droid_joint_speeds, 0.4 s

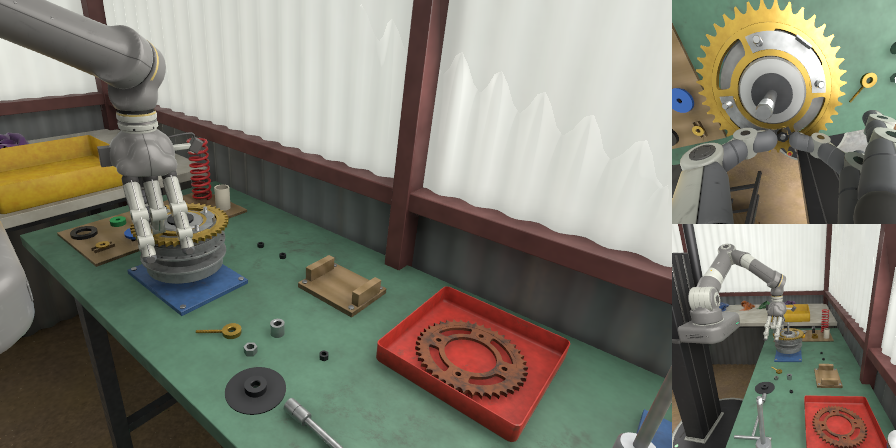R joints -99 59 -90 136 44 81 42, 378 160 880, 0 0 -100, -14 -99 0, 14, tips 0 -21 158, 30 108 170, 0 17 160, -30 109 169. Torso joints 705. Base. Camera 140 -581 1243, 61 66 -44, 75 -66 5

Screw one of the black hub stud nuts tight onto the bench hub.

[0.06, -0.57, 0.25, -0.02, -0.19, -0.60, -1.59, 0.91, 0.000, 0.000, 0.000, 0.000, 0.018, -0.014, 0.000, 0.000, 0.000, 0.000, 0.017, -0.012, -0.003, 0.000, 0.000, 0.000]
